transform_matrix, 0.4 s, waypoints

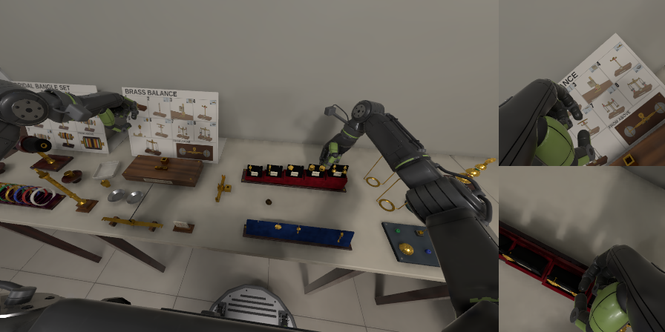R 554 -219 91, -65 29 -70, 74 4 -67, 0, tips 18 35 106, 19 54 108, 6 44 71, -10 40 63, -21 40 57. L 503 412 270, 37 -7 -93, -91 17 -37, 6, tips 18 -32 106, 18 -63 108, 6 -43 74, -10 -40 66, -22 -40 59. Base. Camera 103 10 553, 68 7 -73, 11 -99 0
right matrix: 0.167 0.742 -0.649 0.554 0.957 0.037 0.289 -0.219 0.238 -0.669 -0.704 0.091; gripper: 0.000; thumb: 0.018 0.035 0.106; index: 0.019 0.054 0.108; middle: 0.006 0.044 0.071; ring: -0.010 0.040 0.063; little: -0.021 0.040 0.057
left matrix: -0.183 -0.912 0.366 0.503 -0.983 0.168 -0.071 0.412 0.003 -0.373 -0.928 0.270; gripper: 0.006; thumb: 0.018 -0.032 0.106; index: 0.018 -0.063 0.108; middle: 0.006 -0.043 0.074; ring: -0.010 -0.040 0.066; little: -0.022 -0.040 0.059
base: 0.000 0.000 0.000

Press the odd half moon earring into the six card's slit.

right matrix: 0.167 0.742 -0.650 0.553 0.957 0.037 0.289 -0.219 0.238 -0.670 -0.703 0.089; thumb: 0.018 0.035 0.105; index: 0.019 0.053 0.107; ring: -0.010 0.040 0.064; little: -0.021 0.040 0.058
left matrix: -0.183 -0.912 0.367 0.503 -0.983 0.168 -0.071 0.412 0.003 -0.374 -0.927 0.270; thumb: 0.017 -0.032 0.106; index: 0.018 -0.062 0.108; middle: 0.006 -0.043 0.073; ring: -0.010 -0.040 0.065; little: -0.021 -0.039 0.058
